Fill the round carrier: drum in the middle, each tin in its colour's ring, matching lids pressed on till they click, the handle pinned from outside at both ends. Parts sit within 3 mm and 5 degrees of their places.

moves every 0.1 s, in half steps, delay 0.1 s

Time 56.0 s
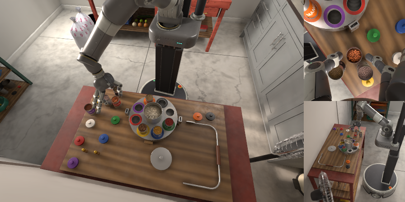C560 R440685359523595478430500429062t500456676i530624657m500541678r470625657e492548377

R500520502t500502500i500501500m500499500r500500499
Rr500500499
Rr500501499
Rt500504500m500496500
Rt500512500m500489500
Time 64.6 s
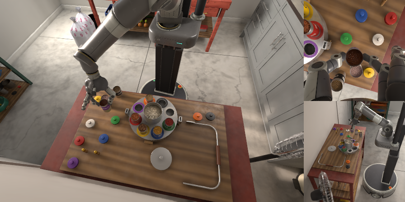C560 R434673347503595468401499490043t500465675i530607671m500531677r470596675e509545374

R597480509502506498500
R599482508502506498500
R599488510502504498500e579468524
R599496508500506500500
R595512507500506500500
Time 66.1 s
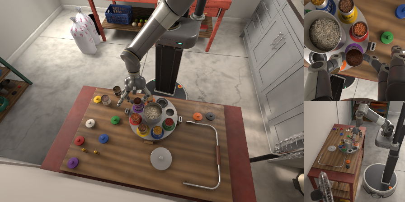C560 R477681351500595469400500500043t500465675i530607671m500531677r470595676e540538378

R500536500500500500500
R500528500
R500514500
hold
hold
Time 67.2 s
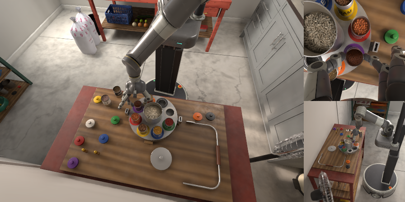C560 R477684351500595469400500500047t500463675i530607671m500534678r470596675e539541376

R488454505502502500500t500492500i500505497m500508500r500508496
R470464506504506500500t500490500i500510493m500511500r500518490
R440474509506510500500r500520488
R417482519510516499500i500508494r500519487
R401490524512518499500i500506495r500512491
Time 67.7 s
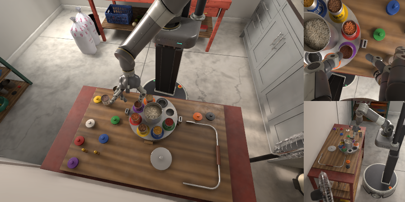C560 R465674354498596474400500508067t500454675i530616664m500544677r470615664e534537379

R397494522512520497500i500505495r500509493e448532469
R393498522512520497500i500505496m500501501e444540467
R395504522512520499500i500505496e440544471
R397510524512518499500i500503497e436550474
R405514521510518497500t500500501i500505496e435552476
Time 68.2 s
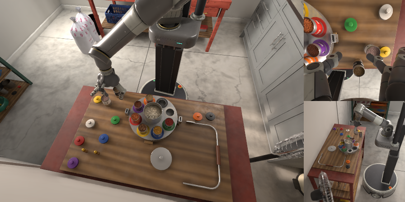C560 R436675360496599486404500526069t500453675i530621660m500545678r470624657e518548371

R425520516508514498500
R451520511504508500500
R476510505502504502500
Ri500501499
hold
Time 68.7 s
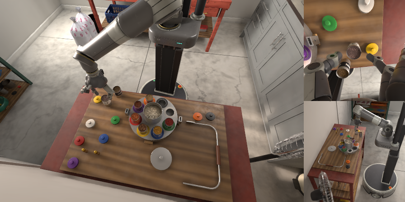C560 R424678363497599490406500534069t500453676i530624657m500545678r470624657e508556368

hold
R500520498t500504500m500496500
R500536498t500505500m500495500
R500540500t500501500m500499500
R500534498t500508499i500497502m500489498r500498502
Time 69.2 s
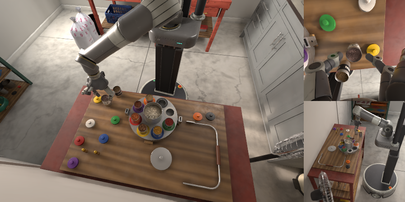C560 R423685362497599490406500534063t500456676i530625657m500542678r470624657e507559366

R502520500t500501500i500499500m500498500r500501500
Rt500509499i500497502m500488498r500497503
Rt500499500i500502498m500503501r500501499
R500500500t500504500m500497500
Rt500510500m500496501
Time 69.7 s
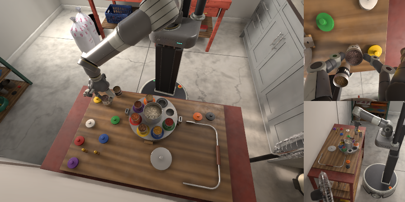C560 R424687362496599490406500534051t500461676i530624657m500536678r470623659e506561366

Rt500502500i500501500m500497500
Rt500510498i500499502m500484496r500499501
Rt500518494i500494505m500468489r500496504
Rt500527490i500493506m500459482r500492506
R500496500i500493506m500461484r500491507
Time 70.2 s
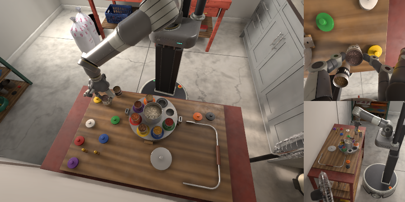C560 R424688362496599490406500534043t500465675i530620661m500532678r470619662e506561366

R504482500t500528490i500492506m500459482r500492506
R512468499500504500500i500492506r500492505
R536460500500508500500i500492506r500492505e544470506
R562458501500514500500i500492505r500492505e568468506
R582458501500518500500i500493505r500492505e587464509
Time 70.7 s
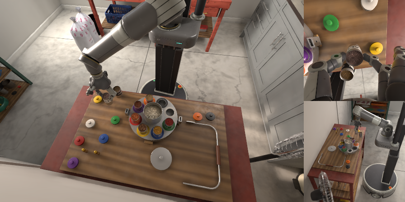C560 R431679362495599490408500539043t500466675i530610669m500532677r470606671e516554367

R592458503502520498500i500497502r500492504e595462517
R594458505502520498500i500497502e597464523
R595460507502520498500i500501499
R597462507502522498500r500496502
R598464504502522498500
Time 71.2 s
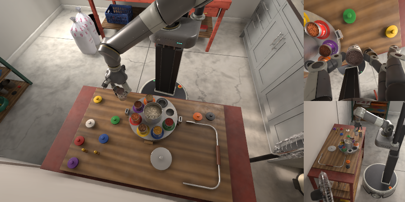C560 R457668364494599491418500557043t500466675i530603674m500532677r470598675e543544375

R598466502502520498500
R600472498502520498500e607496548
R602478494502522498500
R602484490502522498500
R602492488502522498500
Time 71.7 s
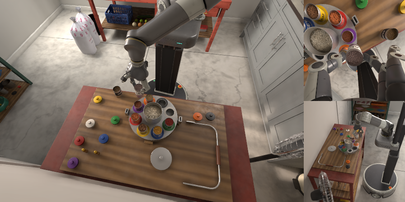C560 R486660363493600493432500573043t500466675i530603674m500532677r470595676e573542390

R601500486502522498500
R601510480502522498500
R596518471500522498500
R588530459500522500500
R579540451500522500500e555568521
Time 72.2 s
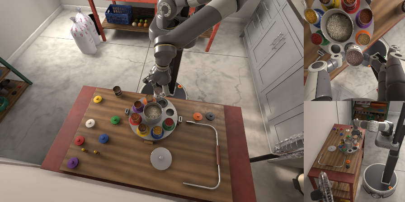C560 R515665355492600496452500588043t500466675i530603674m500532677r470595676e596553404

R569544442498520500500
R557544441498520500500
R539536452498516500500
R526524464498510500500
R513512481
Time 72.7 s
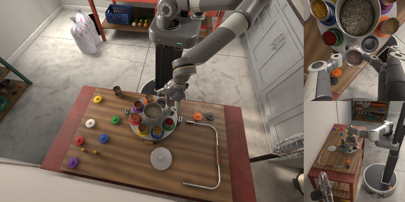C560 R527675342490599497465500594043t500466675i530603674m500532677r470595676e603569405

hold
hold
R500498500
R500500498
R498508498
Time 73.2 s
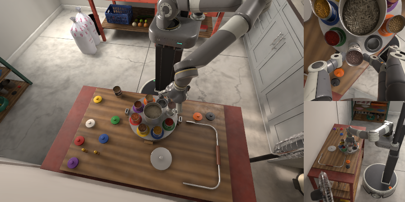C560 R527675342490599496465500594043t500466675i530603674m500532677r470595676e603570404

R496520498
R498532498
R500538500
R500536502
R500528502
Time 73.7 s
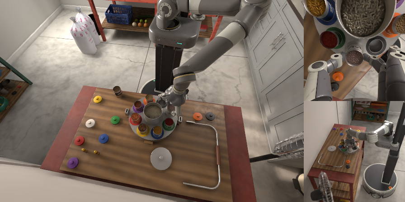C560 R527684342491599496465500594043t500466675i530603674m500532677r470595676e603575401

R500516500
hold
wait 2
Rt500514496i500503498m500478493
R500498500t500501500i500501500m500499500
R500496500t500498500m500501500
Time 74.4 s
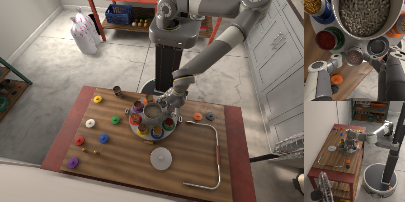C560 R527686342490599496465500594044t500465675i530602674m500532678r470595676e603577401

R500492500t500497500m500502500
R498476500t500496500m500502500e504492508
R498458502t500499500m500500499r500502499e503480512
R490452507500500502500t500492500i500509494m500509500r500512493e499468512
R477454511t500491500i500514491m500510500r500517491e494466506
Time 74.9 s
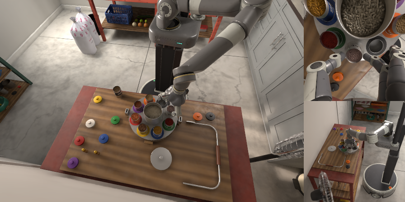C560 R527679342490599496465500594050t500462675i530603673m500535678r470596676e604572403

R453454521500496502500i500516488r500519488
R432456532498492504500i500510492r500517488
R418464539498492506500r500512490
R412476543498494506500i500505496r500509493
R410488543498494506500r500505496
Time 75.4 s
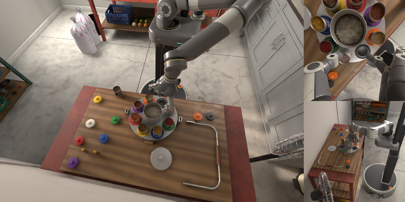C560 R510668350487599494460500592068t500453675i530616665m500545678r470621660e597561399

R408496541498492508500e462490460
R408504541498492508500i500505495e455496454
R408510543496492506500i500504496e447496449
R408512541496492506500i500504496
R408512541496494506500
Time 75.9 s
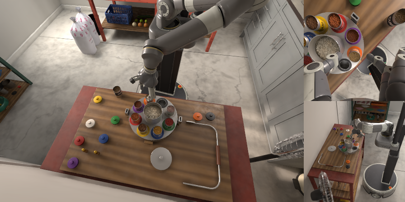C560 R484669361482598490453501588068t500453675i530620661m500545678r470624657e582559386

R410514543496494506500
R410514543496492508500
R408516541498492508500e417514449
R410518541498494506500e409520449
R414520539496494506500e407522455
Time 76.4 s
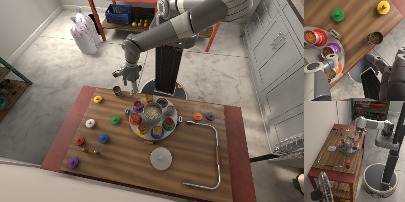C560 R458673373478596486446500584068t500453675i530620661m500545678r470624657e557560371

R420524537496494506500
R437522528496496504500
R459518518498496504500
R480510509
R496502502
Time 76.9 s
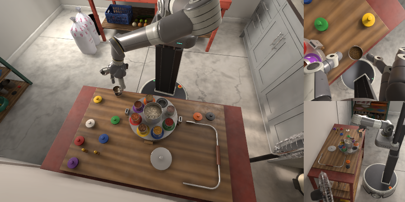C560 R441679380475595482442500581069t500453675i530620661m500545678r470624657e540565364

hold
hold
R500518500t500504500m500496500
R498536500t500505500m500495500
R498540498
